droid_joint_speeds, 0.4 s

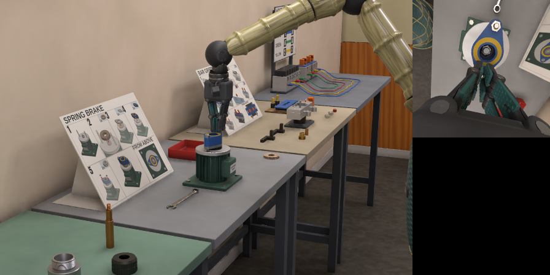R joints 148 18 23 92 -29 -65 129, 779 -192 179, 1 0 -100, 97 -24 1, 6. Torso joints 490. Camera 414 1889 680, 18 -95 -25, -98 -19 0

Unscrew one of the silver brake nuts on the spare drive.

[-0.05, 0.11, 0.14, -0.01, -0.16, -0.07, -0.50, 1.00, -0.002]
